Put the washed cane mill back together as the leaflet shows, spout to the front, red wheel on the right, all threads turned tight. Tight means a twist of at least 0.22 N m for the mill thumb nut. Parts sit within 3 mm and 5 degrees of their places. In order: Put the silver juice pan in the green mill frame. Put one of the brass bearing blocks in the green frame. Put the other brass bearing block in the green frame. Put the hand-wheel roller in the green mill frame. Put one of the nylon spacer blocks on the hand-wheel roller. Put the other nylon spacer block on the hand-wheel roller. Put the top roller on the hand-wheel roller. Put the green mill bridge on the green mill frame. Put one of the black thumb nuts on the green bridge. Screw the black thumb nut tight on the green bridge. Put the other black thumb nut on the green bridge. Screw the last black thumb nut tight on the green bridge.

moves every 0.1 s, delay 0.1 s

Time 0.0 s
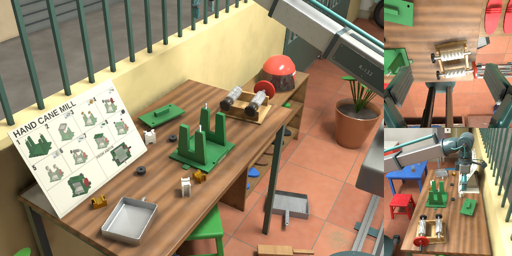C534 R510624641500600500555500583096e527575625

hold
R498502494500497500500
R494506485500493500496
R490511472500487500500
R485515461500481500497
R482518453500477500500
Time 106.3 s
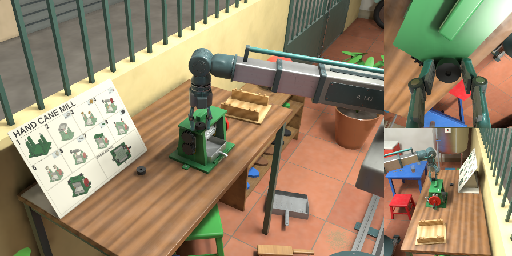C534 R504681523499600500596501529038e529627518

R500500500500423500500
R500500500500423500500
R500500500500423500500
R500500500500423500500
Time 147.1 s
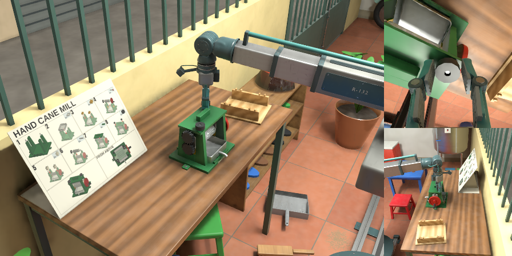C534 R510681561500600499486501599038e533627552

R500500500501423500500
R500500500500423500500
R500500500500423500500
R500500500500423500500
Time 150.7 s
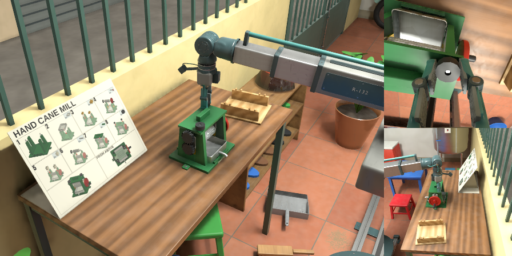C534 R510681561500600499552501586031e533627551

R499500501500577500500
R499500501500578500500
R499500501500578500500
R499500501500577500500
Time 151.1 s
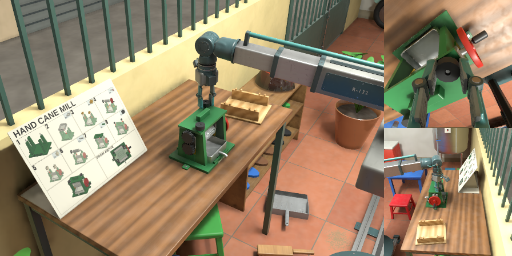C534 R510681561499600499598501520031e534627551

R500500501500577500500
R500500501500577500500
R500500501500577500500
R500500501500577500500
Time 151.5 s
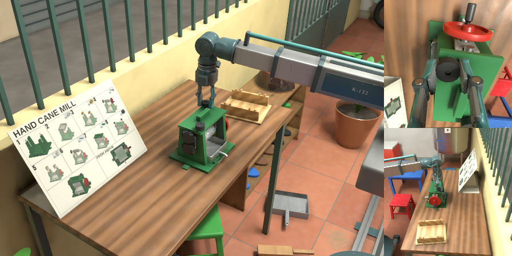C534 R510681561499600500582501442031e534627551

R500500501500577500500
R500500501500577500500
R500500501500574499500
R500500501500555499500
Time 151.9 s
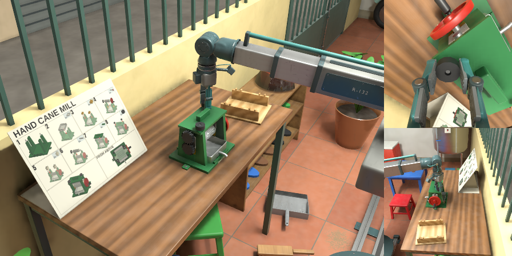C534 R510681561499600501514501401031e533627551

hold
R500500501500514500500
hold
hold
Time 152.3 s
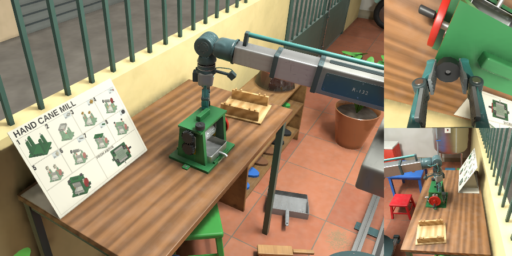C534 R510681561500600501486501401031e533627551

hold
R500500501500500500510
R500500501500500500508
hold
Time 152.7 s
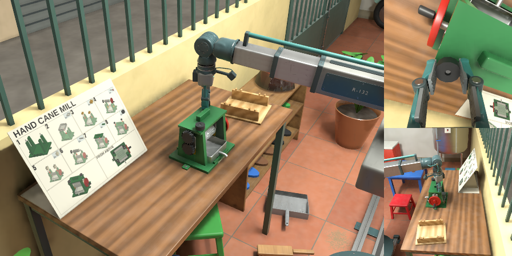C534 R510681561500600501485501401037e533627551

hold
R500500499500496500500
R500500499500476500500
R500500500500454500500
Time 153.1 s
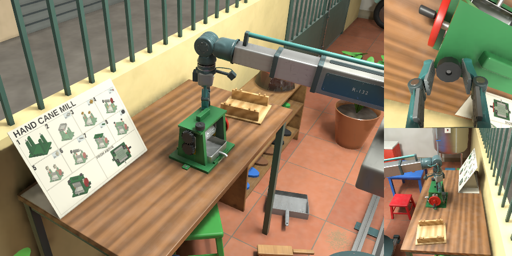C534 R510681561500600501490501400039e533627551

R500500500500436500500
R500500500500428500500
R500500500500424500500
R500500500500423500500
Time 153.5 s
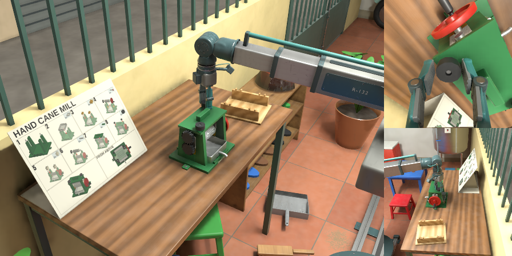C534 R510681561499600501557501418039e533627551

R500500500500423500500
R500500500500423500500
R500500500500423500500
R500500500500423500500
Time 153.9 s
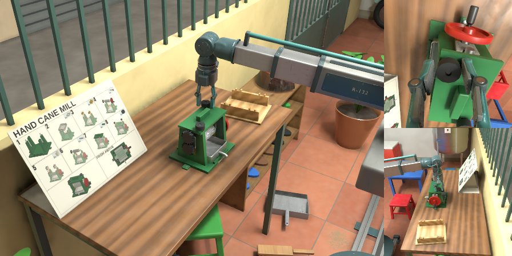C534 R510681561499600500599501486039e534627551

R500500500500423500500
R500500500500423500500
R500500500500422500500
R500500500500422500500
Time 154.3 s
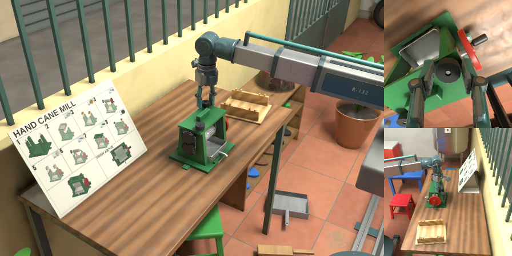C534 R510681561499600499577501564039e533627551

R500500500500422500500
R500500500500423500500
R500500500500423500500
R500500500500423500500
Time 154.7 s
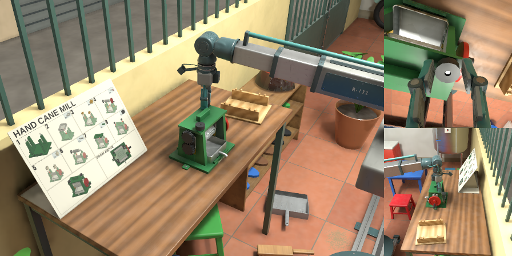C534 R510681561500600499505501600039e533627552

R500500500500423500500
R501500500500423500500
R501500500500423500500
R500500500500422500500
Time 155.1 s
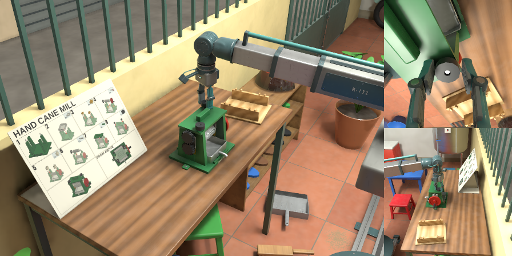C534 R510681561501600499430501572039e533627552

R500500500500422500500
R500500500500422500500
R500500500500423500500
R500500500500427500500
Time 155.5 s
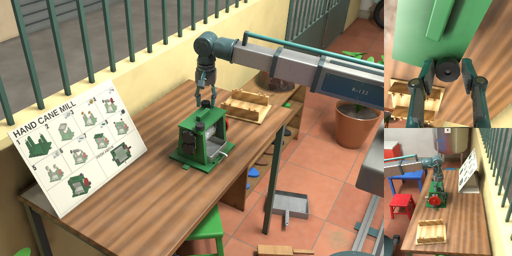C534 R510681561501600500400501497039e532627551

R500500500500446501500
R500500500500468501500
hold
R500500500500495500482
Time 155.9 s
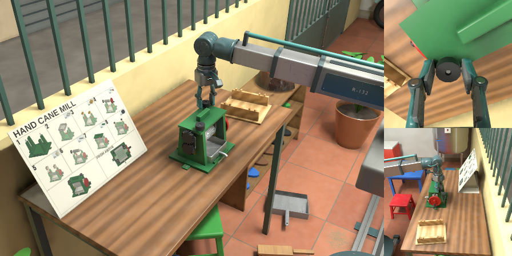C534 R510681561501600500412501452039e533627551

hold
hold
hold
hold
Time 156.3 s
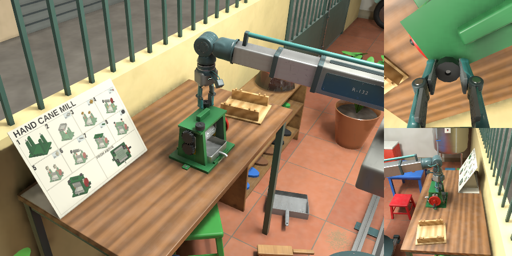C534 R510681561501600500413501451031e533627551

hold
R500500500500504500500
R500500500500524500500
R500500500500546500500
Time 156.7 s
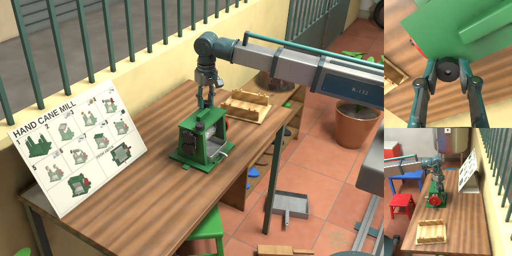C534 R510681561501600500410501456030e533627551

R500500500500564500500
R500500500500573500500
R500500500500576500500
R500500500500577500500
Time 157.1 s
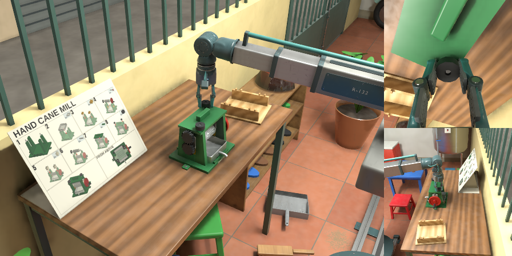C534 R510681561501600500403501525030e533627551

R500500500500578500500
R500500500500578500500
R500500500500578500500
R499500500500578500500
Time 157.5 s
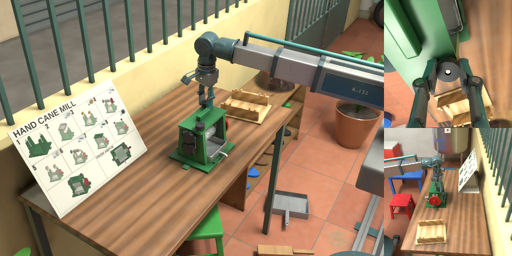C534 R510681561500600499453501588030e533627551

R499500500500578500500
R499500500500578500500
R499500500500578500500
R499500501500578500500
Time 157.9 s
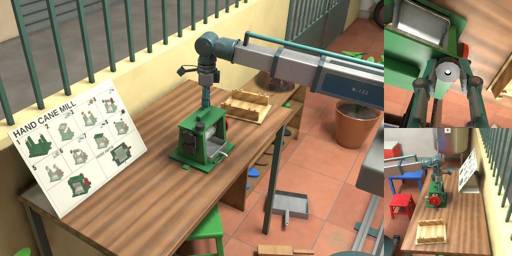C534 R510681561500600499534501594030e533627551

R499500501500578500500
R499500501500578500500
R499500501500578500500
R499500501500578500500
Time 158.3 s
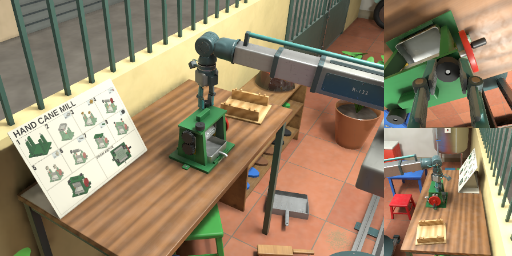C534 R510681561499600500592501539030e533627551

R499500501500578500500
R500500501500576500500
R500500501500566500500
R500500501500554500500
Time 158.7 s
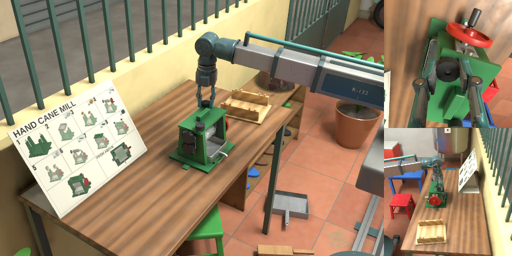C534 R510681561499600500592501460030e533627551

R500500501500545500500
R500500501500540500500
R500500501500539500500
R500500501500538500500
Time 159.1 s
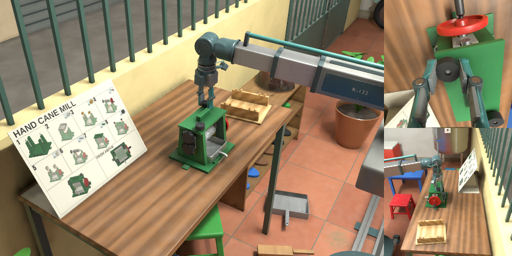C534 R510681561499600501565501424030e533627551

R500500501500538500500
R500500501500537500500
R500500501500528500500
hold
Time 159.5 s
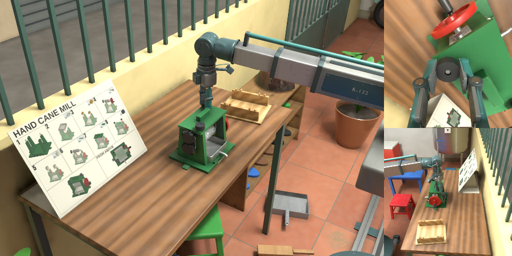C534 R510681561500600501533501406030e533627551

hold
hold
hold
hold
R500500501500503500512
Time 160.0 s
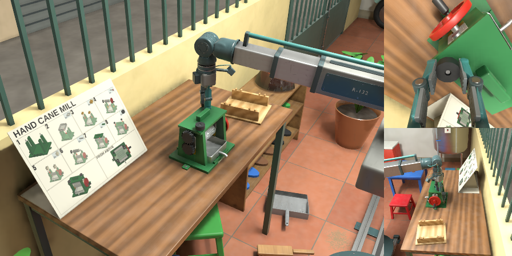C534 R510681561500600501528501404030e533627551

hold
hold
hold
hold
